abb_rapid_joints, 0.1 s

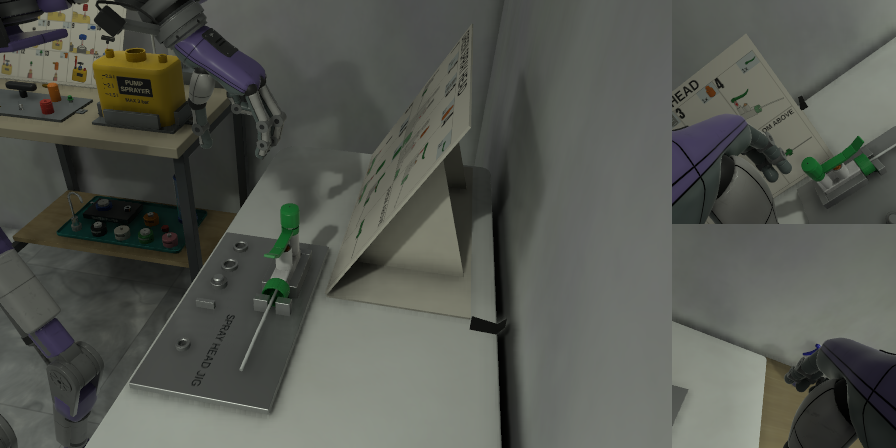R joints 138 41 -63 92 -101 107 -134, 520 -185 417, 0 0 -100, 100 0 0, 96, tips 15 -12 123, 21 106 124, 4 106 125, -13 107 122. L joints 128 48 -91 119 64 -93 88, 512 165 187, 0 0 -100, -94 -33 0, 60, tips 15 -9 124, 24 -84 126, 6 -84 125, -10 -40 66. Torso joints 429. Camera 950 -343 508, -41 72 -56, 86 51 3
T_ROB_R: MoveAbsJ [138.1,41.3,-62.9,91.8,-101.3,107.1,-133.9], vmax, fine, tool0;
T_ROB_R: g_MoveTo 96.0;
T_ROB_R: Set_thumb [14.9,-12.0,123.1];
T_ROB_R: Set_index [21.1,105.6,124.2];
T_ROB_R: Set_middle [3.9,106.3,125.3];
T_ROB_R: Set_ring [-12.5,106.7,121.6];
T_ROB_L: MoveAbsJ [128.2,48.4,-91.0,119.3,64.0,-92.9,88.3], vmax, fine, tool0;
T_ROB_L: g_MoveTo 59.8;
T_ROB_L: Set_thumb [15.1,-9.3,124.3];
T_ROB_L: Set_index [23.8,-83.8,125.6];
T_ROB_L: Set_middle [6.2,-84.3,125.0];
T_ROB_L: Set_ring [-10.3,-40.1,65.7];
Set_torso [429.4];

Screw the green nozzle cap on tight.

Stop;
